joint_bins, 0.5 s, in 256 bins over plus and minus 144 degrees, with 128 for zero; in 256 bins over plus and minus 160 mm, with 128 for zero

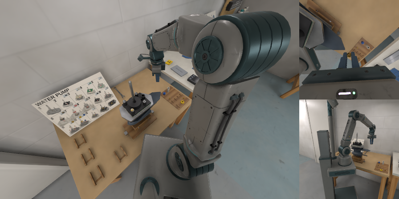R joints -23 14 5 104 -8 65 -62, 467 182 299, 1 -11 -99, 100 6 1, 12. Torso joints 464. Base. Head 9 55. Camera -6 161 740, 57 9 -82, 15 -99 0

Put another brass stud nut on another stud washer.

119 124 131 127 130 135 154 22 128 128 128 128 128 128
